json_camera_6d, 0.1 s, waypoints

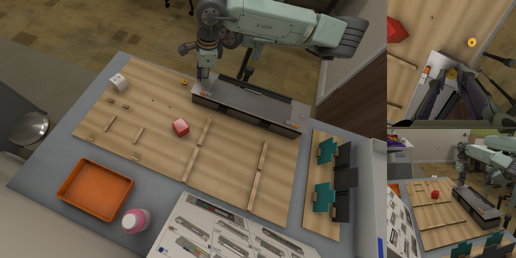R 36 -185 655, -3 43 90, -8 -90 42, 24. Base. Camera 624, 4 -42 -90
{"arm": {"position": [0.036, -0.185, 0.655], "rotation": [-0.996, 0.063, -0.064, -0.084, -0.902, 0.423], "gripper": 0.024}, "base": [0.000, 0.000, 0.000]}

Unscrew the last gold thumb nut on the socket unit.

{"arm": {"position": [0.035, -0.185, 0.656], "rotation": [-0.700, 0.637, -0.321, -0.713, -0.644, 0.277], "gripper": 0.021}, "base": [0.000, 0.000, 0.000]}
